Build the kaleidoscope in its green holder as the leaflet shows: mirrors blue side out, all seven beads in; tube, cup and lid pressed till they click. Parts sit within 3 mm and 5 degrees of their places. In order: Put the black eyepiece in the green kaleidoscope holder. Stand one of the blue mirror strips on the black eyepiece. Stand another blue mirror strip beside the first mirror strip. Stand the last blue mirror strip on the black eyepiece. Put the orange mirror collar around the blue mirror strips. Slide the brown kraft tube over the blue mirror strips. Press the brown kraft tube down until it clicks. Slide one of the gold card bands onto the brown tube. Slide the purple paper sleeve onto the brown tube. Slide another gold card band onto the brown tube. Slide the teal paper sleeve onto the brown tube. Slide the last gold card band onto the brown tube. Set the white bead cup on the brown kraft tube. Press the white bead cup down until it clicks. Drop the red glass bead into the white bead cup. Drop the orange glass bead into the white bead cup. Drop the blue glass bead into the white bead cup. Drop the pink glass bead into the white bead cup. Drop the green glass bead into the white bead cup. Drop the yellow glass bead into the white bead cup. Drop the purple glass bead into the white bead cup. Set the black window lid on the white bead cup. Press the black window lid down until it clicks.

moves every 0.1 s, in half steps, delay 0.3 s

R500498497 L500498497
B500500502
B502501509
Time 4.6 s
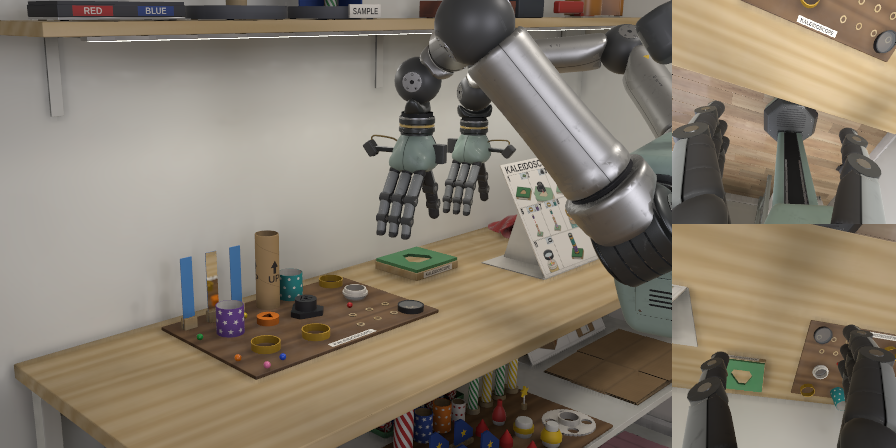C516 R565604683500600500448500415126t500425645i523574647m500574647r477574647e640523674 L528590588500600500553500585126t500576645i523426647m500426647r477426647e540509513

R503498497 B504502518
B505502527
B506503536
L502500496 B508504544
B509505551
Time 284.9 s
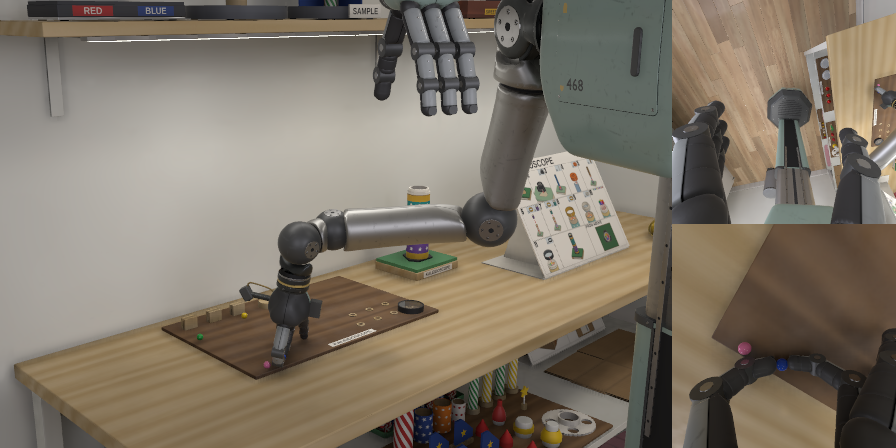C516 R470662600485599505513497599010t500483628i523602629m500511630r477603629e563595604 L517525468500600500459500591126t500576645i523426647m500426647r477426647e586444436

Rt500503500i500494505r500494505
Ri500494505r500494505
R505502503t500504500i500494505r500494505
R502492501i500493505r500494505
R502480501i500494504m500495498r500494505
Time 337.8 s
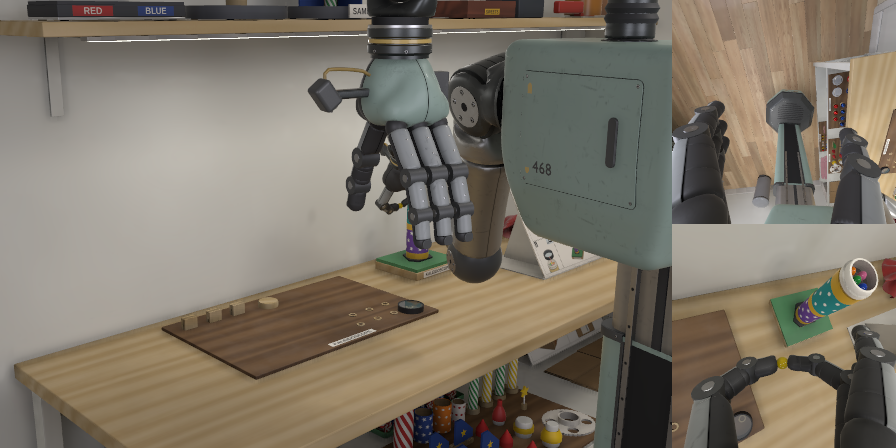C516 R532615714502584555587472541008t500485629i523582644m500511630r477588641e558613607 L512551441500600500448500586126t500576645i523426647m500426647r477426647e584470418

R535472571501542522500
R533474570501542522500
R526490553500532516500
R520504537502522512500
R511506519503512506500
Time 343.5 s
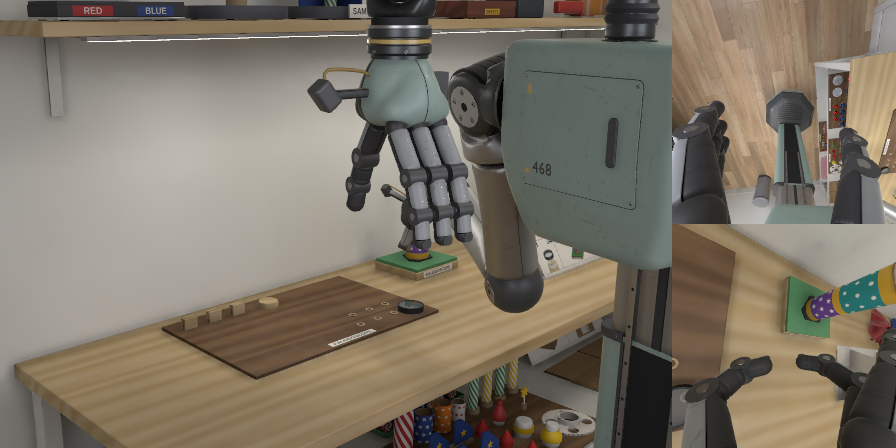C516 R538632698497575566545442568024t500479629i523603629m500520631r477603629e575619585 L512551441500600500448500586126t500576645i523426647m500426647r477426647e584470418

R486526448506464471500e602438517
R486526448506464471500e590430535
R485524452504464471500e570432546
R481522454501464469500e549436553
R479520455503462467500e534434566
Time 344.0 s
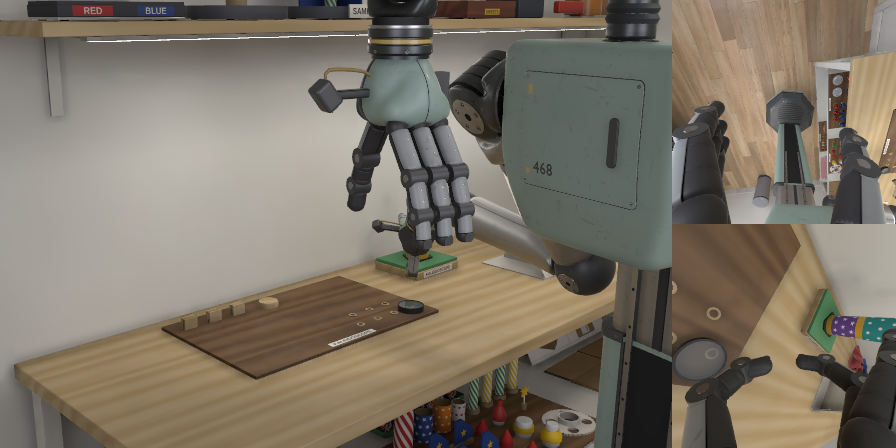C516 R535639683494572569501431573024t500479629i523603629m500520631r477603629e603607583 L512551441500600500448500586126t500576645i523426647m500426647r477426647e584470418

R477520457503464467500
R476518461501464469500e502466552
R476514465499464470500e491488532
R472512466501464467500e485492533
R471508470501464467500e478490542
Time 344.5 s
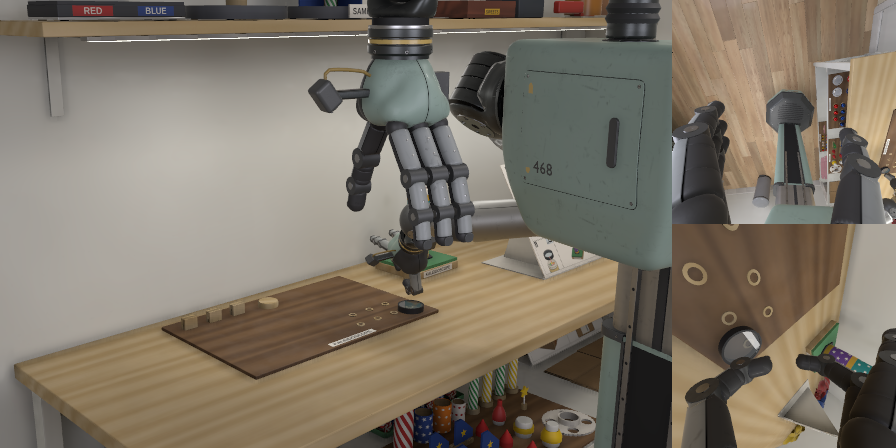C516 R529645671492572569456435563024t500479629i523603629m500520631r477603629e617587601 L512551441500600500448500586126t500576645i523426647m500426647r477426647e584470418

R469508472499464468500e478490540
R468506475499464468500e475506524
R466504479499464470500e474530500
R463502481497464470500
R461500484497462470500
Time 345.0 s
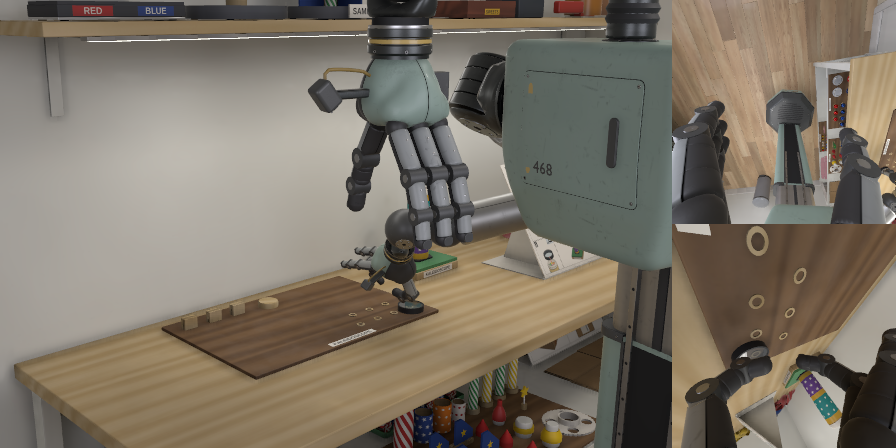C516 R521648662491574566421455540024t500479629i523603629m500520631r477603629e612583612 L512551441500600500448500586126t500576645i523426647m500426647r477426647e584470418

R463498485497462470500
R462496490497464470500
R458496492497464470500
R456494493495462470500
R457492496495462470500
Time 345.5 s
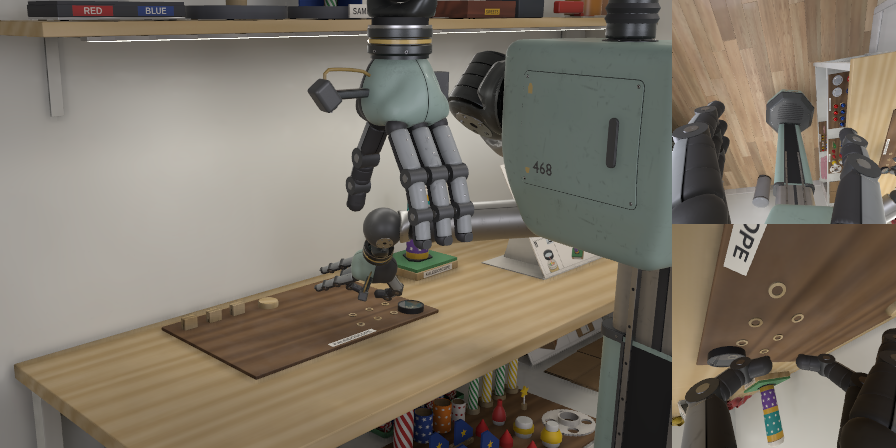C516 R510649657491578561402482509024t500479629i523603629m500520631r477603629e604595608 L512551441500600500448500586126t500576645i523426647m500426647r477426647e584470418

R455490499494462473500
R454490501494462473500
R452490501494460473500
R452488503494460475500
R452488501492460475500
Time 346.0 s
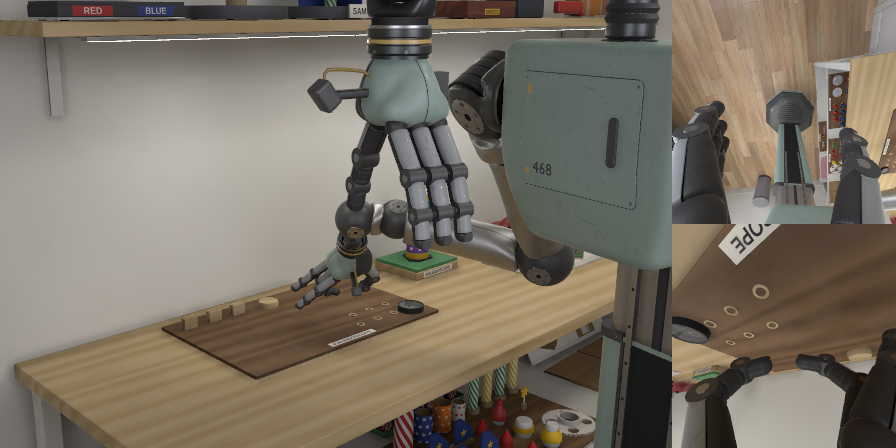C516 R498648655493584554404509473024t500479629i523603629m500520631r477603629e585612596 L512551441500600500448500586126t500576645i523426647m500426647r477426647e584470418

R452488503492460475500
R452488503492460475500
R454486503492458477500
R454488501493458479500
R452488503491458479500
